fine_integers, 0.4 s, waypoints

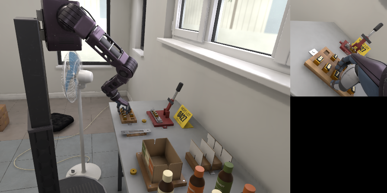R 362 -31 34, 0 -1 -100, 97 -23 0, 31, tips 13 17 104, 20 61 105, 6 61 105, -8 33 56, -17 32 50. Base. Camera -94 -1102 612, 46 81 -37, 88 -47 6
36202,-3069,3357,24596,19466,-80,3095,1267,1746,10442,2021,6109,10532,585,6092,10522,-790,3329,5557,-1744,3240,5017,0,0,0

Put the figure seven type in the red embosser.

36316,-3137,3305,24688,19363,-78,2465,1267,2246,10442,2021,5609,10532,485,5592,10522,-796,3328,5551,-1724,3234,5021,-7,3,0
